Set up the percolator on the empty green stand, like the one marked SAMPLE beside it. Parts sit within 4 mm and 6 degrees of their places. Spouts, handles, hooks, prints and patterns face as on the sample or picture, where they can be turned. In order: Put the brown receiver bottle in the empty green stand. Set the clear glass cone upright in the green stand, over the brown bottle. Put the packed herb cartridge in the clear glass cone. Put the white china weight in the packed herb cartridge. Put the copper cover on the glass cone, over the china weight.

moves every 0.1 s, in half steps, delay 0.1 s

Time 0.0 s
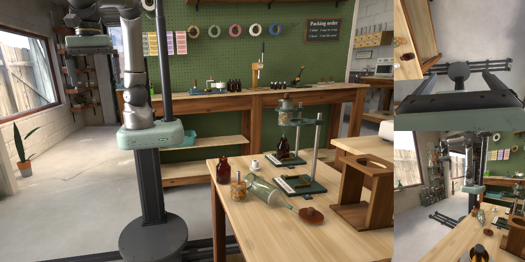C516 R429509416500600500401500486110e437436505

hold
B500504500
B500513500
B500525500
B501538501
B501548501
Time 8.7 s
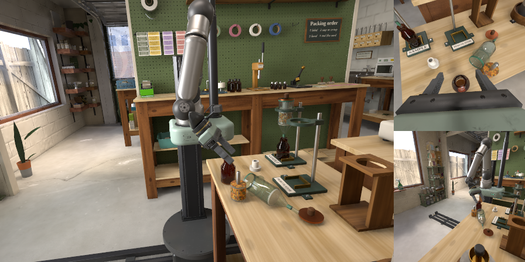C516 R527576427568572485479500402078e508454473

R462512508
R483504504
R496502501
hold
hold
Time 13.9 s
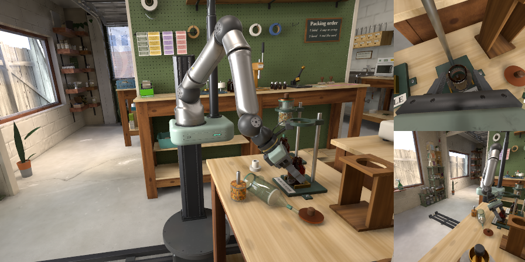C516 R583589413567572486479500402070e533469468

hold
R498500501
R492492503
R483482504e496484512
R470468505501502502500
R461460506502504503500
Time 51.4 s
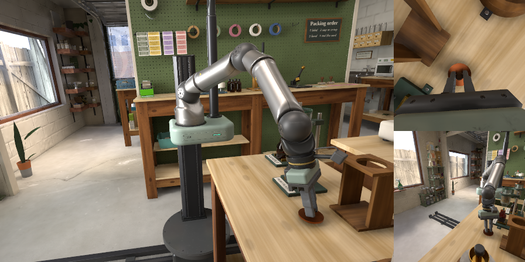C516 R573596374519597483433500426017e547493461

R500492500
R500480500
R500458500
R500436500
R499416503
R501400504
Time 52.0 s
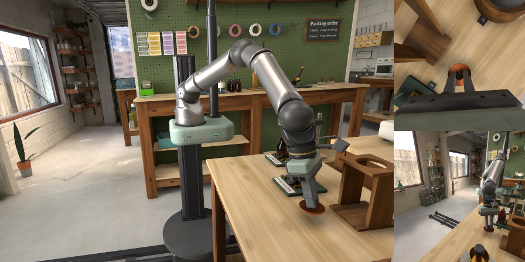C516 R573587374519597483433500425017e546489463

R501396504e495454529
R502396506e495458529
R502396511e491456530
R499394513e488456529
R503396522
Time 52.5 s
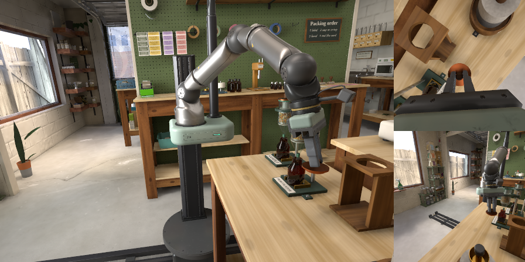C516 R573559376519597483433500426017e544476471

R505402533
R506410549
R509418561
R512430576
R514444587e489448579
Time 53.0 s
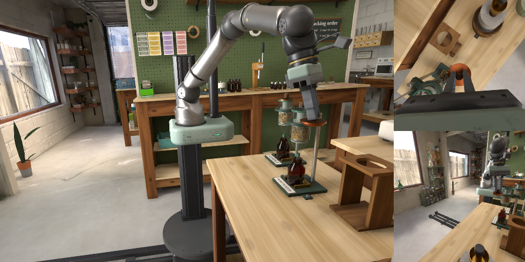C516 R575532387519597483433500426017e540461483

R516464590
R518488589
R514506572
R510512548
R506512524
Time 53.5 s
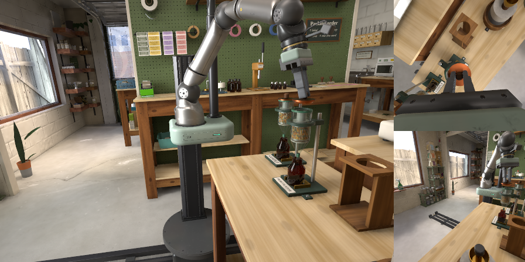C516 R579525410519597483433500426017e536449503

hold
R501500502
hold
hold
R503506501
R503514501
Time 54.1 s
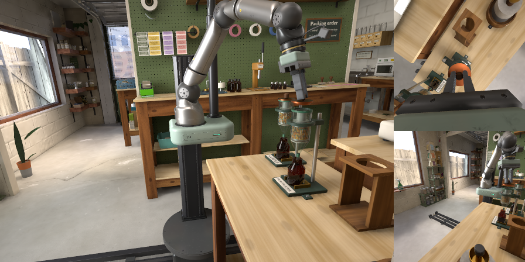C516 R580526413519597483433500426017e535448505

R503522501500502500500
R500524500
R500518500
R500512500
R500506500
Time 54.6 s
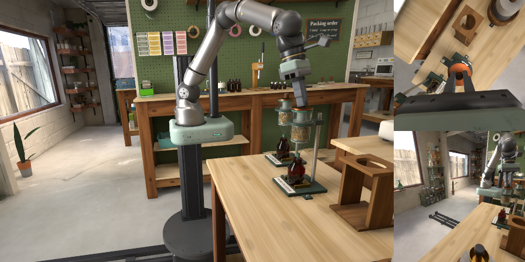C516 R580532413519597483433500426017e537449504

hold
hold
R500502500500500500517
hold
hold
hold
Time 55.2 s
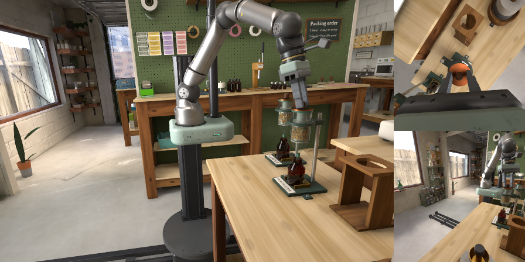C516 R580532413519597483433500426034e537449504

R500492500
R500478500
R495458508
R484436523
R469430540e456466543
R458434556
